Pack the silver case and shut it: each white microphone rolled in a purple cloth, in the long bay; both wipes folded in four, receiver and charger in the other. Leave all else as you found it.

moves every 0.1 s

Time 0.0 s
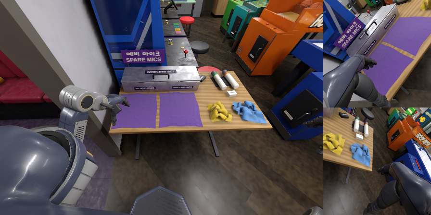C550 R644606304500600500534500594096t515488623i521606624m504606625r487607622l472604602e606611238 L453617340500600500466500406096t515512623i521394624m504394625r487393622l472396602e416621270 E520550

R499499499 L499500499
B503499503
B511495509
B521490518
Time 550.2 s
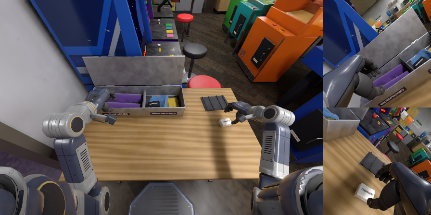C552 R595639345498599510483489598058t515510625i521583626m504583626r487584622l472586610e586625248 L447604339504591542492542410032t515477625i521429625m504430625r488430622l473427609e443632250 E500552

hold
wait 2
R498499499
hold
hold
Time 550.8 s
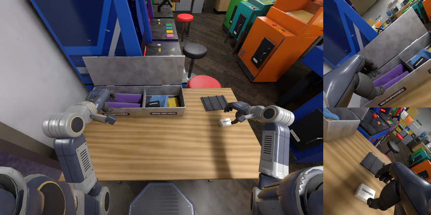C552 R594639345498599510483489598058t515510625i521583626m504583626r487584622l472586610e586625248 L447604339504591542492542410032t515477625i521429625m504430625r488430622l473427609e443632250 E500552

hold
R500503499
R500507499
R499511499
R499513500500500499500
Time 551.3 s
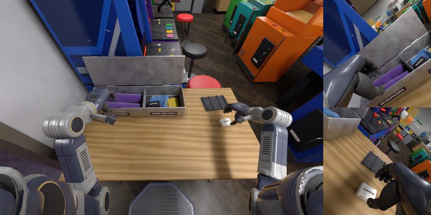C552 R594642345498599510483489598058t515510625i521583626m504583626r487584622l472586610e584626247 L447604339504591542492542410032t515477625i521429625m504430625r488430622l473427609e443632250 E500552

R500514500499500499500
R500514499
R499515499
R499515499500501500500
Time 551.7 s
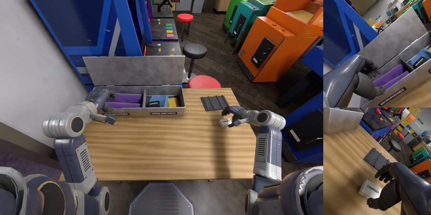C552 R594649345498600509483491598058t515510625i521583626m504583626r487584622l472586610e582627246 L447604339504591542492542410032t515477625i521429625m504430625r488430622l473427609e443632250 E500552

R499513499
R499511499
R500508499
R500505499
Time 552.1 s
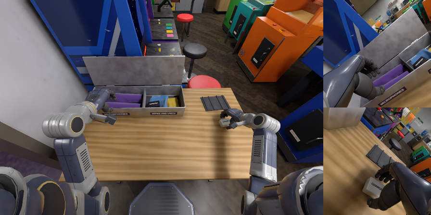C552 R594654345498600509484491598058t515510625i521583626m504583626r487584622l472586610e579628246 L447604339504591542492542410032t515477625i521429625m504430625r488430622l473427609e443632250 E500552

hold
hold
hold
Rt500505500i500495500m500495500r500495500l500496500
hold
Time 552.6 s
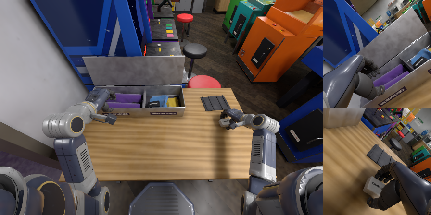C552 R594655345498600509484491598053t515512625i521580626m504581626r487581622l472583610e579629246 L447604339504591542492542410032t515477625i521429625m504430625r488430622l473427609e443632250 E500552

Ri500495500m500494500r500495500l500497500
Rt500504500i500495500m500494500r500495500l500497500
R500500499t500504500i500494500m500494500r500495500l500497500
Rt500504500i500494500m500494500r500495500l500497500
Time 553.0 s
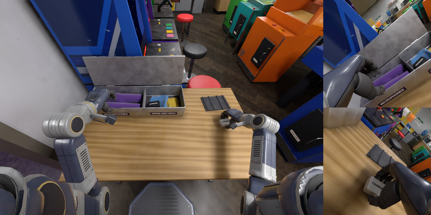C552 R594655345498600509484491598041t515517625i521573626m504573626r487575622l472579610e579629246 L447604339504591542492542410032t515477625i521429625m504430625r488430622l473427609e443632250 E500552

R499500500499500500500t500504500i500494500m500494500r500494500l500497500
Rt500505500i500494500m500494500r500494500l500496500
R500499499t500502499i500498499m500499499r500492500l500494500
Rt500508499i500497499m500499499l500490500
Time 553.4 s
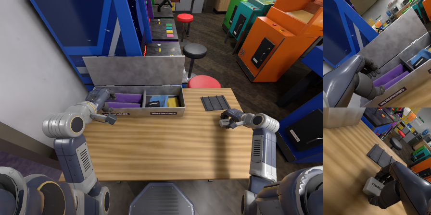C552 R594655345498600508484492598038t516517625i521570625m504570626r487568622l472573610e579628246 L447604339504591542492542410032t515477625i521429625m504430625r488430622l473427609e443632250 E500552

Rt500514497i499495498m500498498r500498499
Rt500517497i499493499m500496499r500498499
hold
Ri500492498r501498499
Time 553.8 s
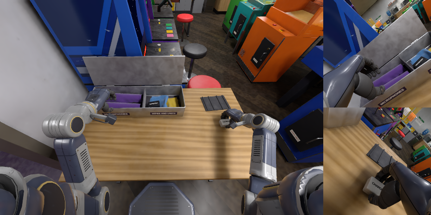C552 R594655345498600508484492598036t516519624i521570626m504570625r487569622l472567610e579628246 L447604339504591542492542410032t515477625i521429625m504430625r488430622l473427609e443632250 E500552

R499499499m501495499
Rt499515497i500492498
hold
R500495499
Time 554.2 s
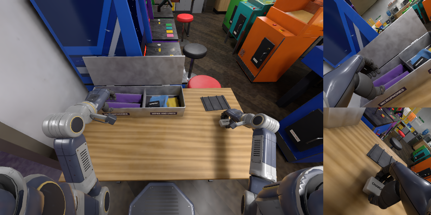C552 R594655345498600508484492598035t516519624i521570625m504569625r488569622l472567610e579628246 L447604339504591542492542410032t515477625i521429625m504430625r488430622l473427609e443632250 E500552

R500486499
R499476499501500500500
R499469500
R494467501502500500500e515494505
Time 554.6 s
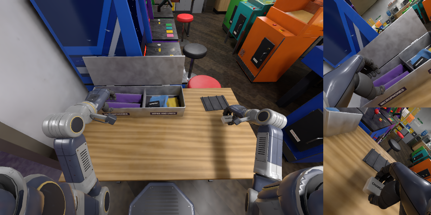C552 R594644346498600509484490598035t516519624i521570625m504569625r488569622l472567610e582627247 L447604339504591542492542410032t515477625i521429625m504430625r488430622l473427609e443632250 E500552

R486467503503500500500
R477470505503500501500
R470472508504500501500
R467476510504500501500
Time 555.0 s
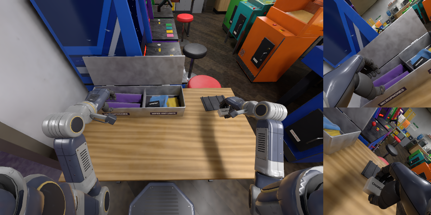C552 R583632349497599515484485598035t516519624i521570625m504569625r488569622l472567610e586625250 L447604339504591542492542410032t515477625i521429625m504430625r488430622l473427609e443632250 E500552

R466481510503500500500
R467485510502500500500
R467488511
R467489512e506493519
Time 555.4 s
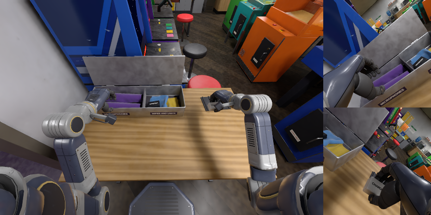C552 R569626354497599517484483597035t516519624i521570625m504569625r488569622l472567610e586624257 L447604339504591542492542410032t515477625i521429625m504430625r488430622l473427609e443632250 E500552

R466490513501501500500e506492521
R465492514
R464493514
R464494514
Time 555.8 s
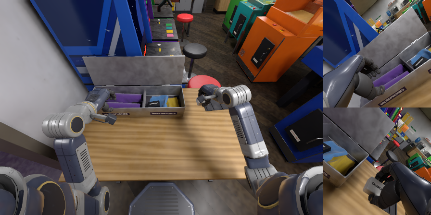C552 R553622361498598517485483597035t516519624i521570625m504569625r488569622l472567610e588621267 L447604339504591542492542410032t515477625i521429625m504430625r488430622l473427609e443632250 E500552

R464496514
R464497514500501500500
R462498514499501500500
R460501515498501500500e489487531
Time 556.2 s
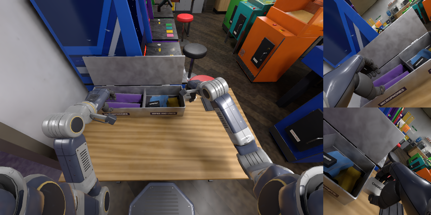C552 R537622367498599516486484598035t516519624i521570625m504569625r488569622l472567610e584617279 L447604339504591542492542410032t515477625i521429625m504430625r488430622l473427609e443632250 E500552

R459503516498502500500e486486531
R461503516e483487528
R464504514499501500500e482489523
R472507510499501500500e484492517
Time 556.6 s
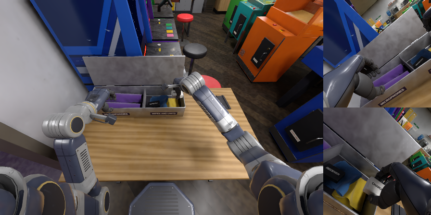C552 R521624374499599513488487598035t516519624i521570625m504569625r488569622l472567610e578611292 L447604339504591542492542410032t515477625i521429625m504430625r488430622l473427609e444632250 E500552

R481511506498501500500
R488518504498501500500
R492525502498501500500
R496526500499501500500
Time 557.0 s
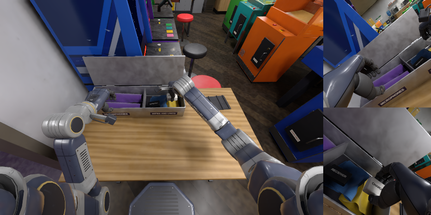C552 R516633376499600509490491599035t516519624i521570625m504569625r488569622l472567610e573611294 L447604339504591542492542410032t515477625i521429625m504430625r488430622l473427609e444632250 E500552

R498521500499501500500
R499513499
R500505499i500493499m499495498r500499500
hold
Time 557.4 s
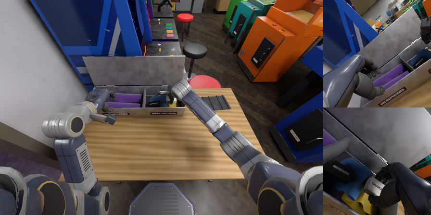C552 R515638376499600509490491599035t516519624i521570625m504569625r488569622l472567610e572613292 L447604339504591542492542410032t515477625i521429625m504430625r488430622l473427609e444632250 E500552

hold
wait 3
R501499498
hold
hold
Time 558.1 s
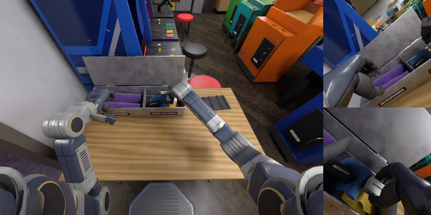C552 R516638376499600509490491599035t516519624i521570626m503569625r488570622l472567610e572613292 L447604339504591542492542410032t515477625i521429625m504430625r488430622l473427609e444632250 E500552

hold
R501501499
R501503499
R502505499
R503506500
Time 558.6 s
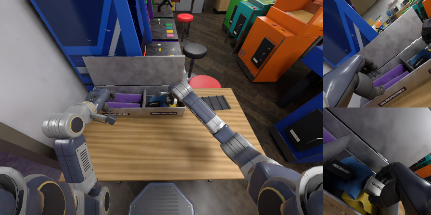C552 R516640376499600509490491599035t516519624i521570626m503569625r488570622l472567610e572614291 L447604339504591542492542410032t515477625i521429625m504430625r488430622l473427609e444632250 E500552

R503507500
R502507499
R501507499499500500500
R501507499
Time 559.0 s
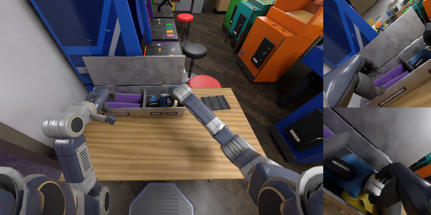C552 R517643376499600508490492599035t516519624i521570626m503569625r488570622l472567610e572614290 L447604339504591542492542410032t515477625i521429625m504430625r488430622l473427609e444632250 E500552

R501507499
R501508499
R501508499t498515497
R501507499e502499500
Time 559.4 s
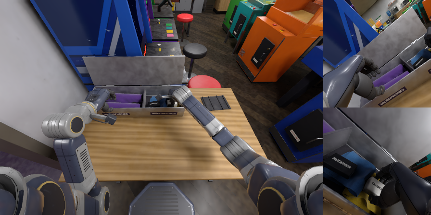C552 R517647376499600508490492599035t515519624i521570626m503569625r488570622l472567610e572616289 L447604339504591542492542410032t515477625i521429625m504430625r488430622l473427609e444632250 E500552

R501506499
R501505499
R500505499
R500503499
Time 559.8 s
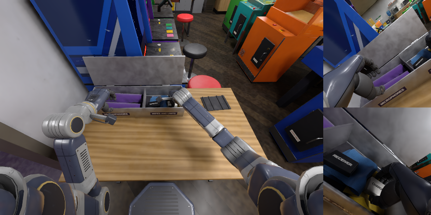C552 R517650376499600508490492599035t514519624i521570626m503570625r487570622l472567610e572616288 L447604339504591542492542410032t515477625i521429625m504430625r488430622l473427609e444632250 E500552

R499501499499500500500
Rt502516497i500491498m501495499r500497499l500498500
hold
R501499499
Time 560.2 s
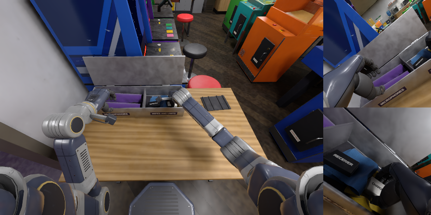C552 R517651376499600507490493599035t515519624i521570626m504570625r487570622l472566610e572616288 L447604339504591542492542410032t515477625i521429625m504430625r488430622l473427609e444632250 E500552

hold
hold
Rt500515497i499492498m500496499r500499500l500501500
Rt500507499i500499500m500501500r500504500l500507500
Rt499499500i500506500m500507500r500506500l500512500
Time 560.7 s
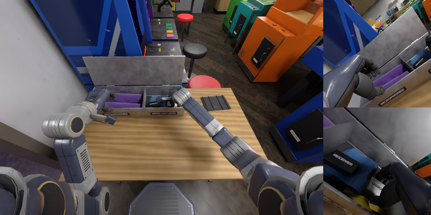C552 R517651376499600507490493599036t516519624i521570626m504570626r487570622l472567610e572616288 L447604339504591542492542410032t515477625i521429625m504430625r488430622l473427609e444632250 E500552

Rt499496500i500509500m500509500r500506500l500513500
Rt499495500i500508499m500508499r500507500l501510499
Ri500504500m500504500
Rm500501500
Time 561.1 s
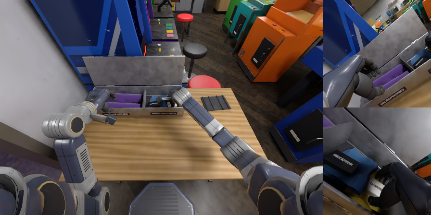C552 R517651376499600507490493599049t515515624i521579625m504580625r487579622l473581609e572616288 L447604339504591542492542410032t515477625i521429625m504430625r488430622l473427609e444632250 E500552

hold
Rm500499500
R500500499
hold
hold
hold
R500500499
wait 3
R501495499
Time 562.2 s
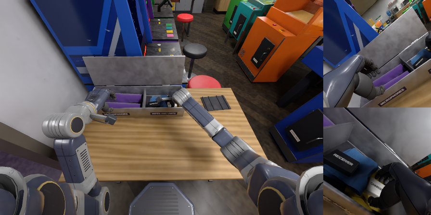C552 R517651376499600507490493599050t515514624i521579626m504579625r487580622l473581609e572616288 L447604339504591542492542410032t515477625i521429625m504430625r488430622l473427609e444632250 E500552

R501489499501500500500
R500483499
R500479499501500500500
R500478499
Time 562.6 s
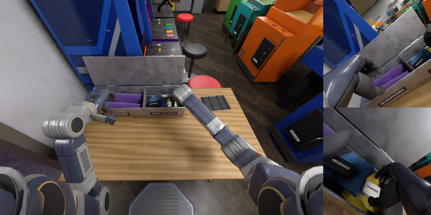C552 R517643376499600508490492599050t515514624i521579626m504579625r487580622l473581609e573615290 L447604339504591542492542410032t515477625i521429625m504430625r488430622l473427609e444632250 E500552

R500477499501500500500
R500478499501500500500
R500478499502501500500
R500478499503501500500
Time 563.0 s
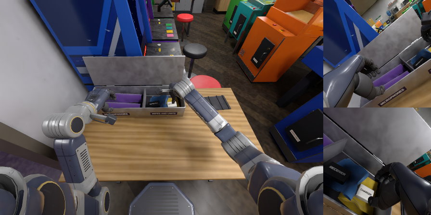C552 R517634376499599510491490599050t515514624i521579626m504579625r487580622l473581609e573612292 L447604339504591542492542410032t515477625i521429625m504430625r488430622l473427609e444632250 E500552

R500477499503501501500e503493506
R500477499503501501500e503492507
R501478500503501500500
R501480500503501500500
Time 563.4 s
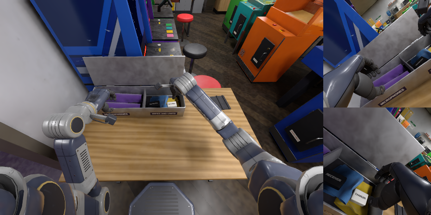C552 R517626376499599514493486599050t515514624i521579626m504579625r487580622l473581609e574610294 L447605339504591542492542410032t515477625i521429625m504430625r488430622l473427609e444632250 E500552

R500483500502501500500
R500487499502501500500
R500491499
R500495499
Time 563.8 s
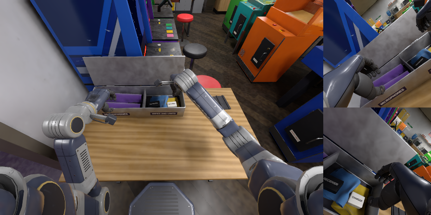C552 R517620377499598517494483598050t515514624i521579626m504579625r487580622l473581609e574609296 L447605339504591542492542410032t515477625i521429625m504430625r488430622l473427609e444632250 E500552

hold
hold
hold
R500493500502500500500t500497500i500503500m500504500r500503500l500503500
R500486501503501500500
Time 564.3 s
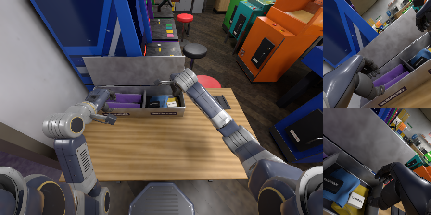C552 R517618377499598518494482598051t515514624i521580626m504580625r487580622l473582609e574608296 L447605339504591542492542410032t515477625i521429625m504430625r488430622l473427609e444632250 E500552

R500479503505501500500m500503500
R499475505506501500500l500501500
R499473507506501501500
R499474509506501501500e501489510
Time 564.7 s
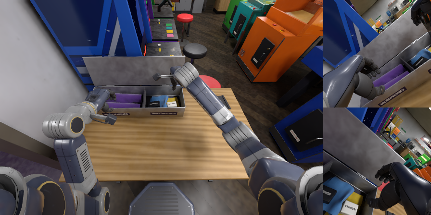C552 R517608380499597526496474596056t514512624i521582626m504582625r487582622l473585609e573605299 L447605339504591542492542410032t515477625i521429625m504430625r488430622l473427609e444632250 E500552

R500475510507502500500e501488510
R500476510507502500500
R499475511506501500500
R499474513506500500500
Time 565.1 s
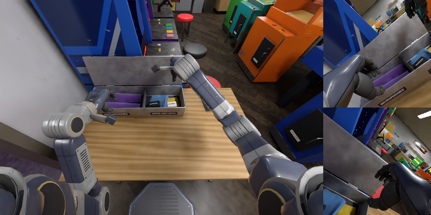C552 R517597385499594535498465594056t514512624i521582626m504582625r487582622l473585609e573600303 L447604339504591542492542410032t515477625i521429625m504430625r488430622l473427609e444632250 E500552

R499474515505500500500
R499475516505501500500
R499479517505501500500
R500485519505501500500
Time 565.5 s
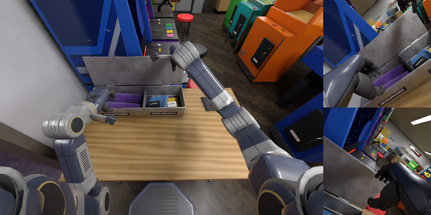C552 R516587393500591542499458591056t514512624i521582626m504582625r487582622l473585609e571594308 L447604339504591542492542410032t515477625i521429625m504430625r488430622l473427609e444632250 E500552

R500491523504501501500
R500496526503500501500e496489507
R500500528503500500500
R500501526
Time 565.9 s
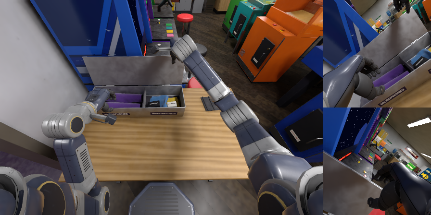C552 R516585405500589546499454589056t514512624i521582626m504582625r487582622l473585609e568589311 L447604339504591542492542410032t515477625i521429625m504430625r488430622l473427609e444632250 E500552

R500505518
R501510510
R500517504500500500500
R500521501
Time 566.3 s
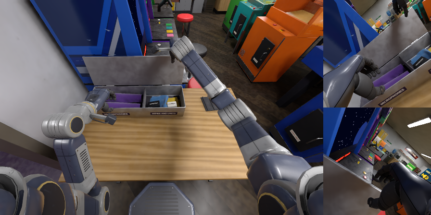C552 R516589411500589546499454589056t514512624i521582626m504582625r487582622l473585609e566589311 L447604338504591542492542410032t515477625i521429625m504430625r488430622l473427609e444632250 E500552

R500520500499500500500
R501514500
R500507499
hold
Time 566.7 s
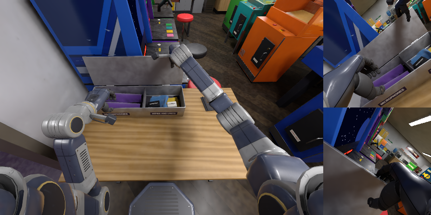C552 R516596411500589545499455589056t514512624i521582626m504582625r487582622l473585609e566592310 L447604338504591542492542410032t515477625i521429625m504430625r488430622l473427609e444632250 E500552

hold
Rt501504500i500496500m500496500r500496500l500494500
R500500498t501512500i500488500m500488500r500488500l500487500
Rt500512500i500488500m500488500r500488500l500487500
